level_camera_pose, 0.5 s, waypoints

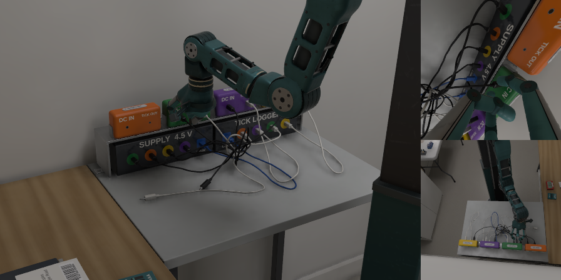R -61 599 1402, -27 76 59, -32 -65 69, 32, tips 0 29 106, 19 11 152, -19 11 153. Base. Camera 1563, 0 43 90, 100 0 0
R485650600473576559468435569032t500500500i500500500m500500500 B500500500

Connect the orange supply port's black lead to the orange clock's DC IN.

R489650585452575545445434552032t500500499i501500500m499500500
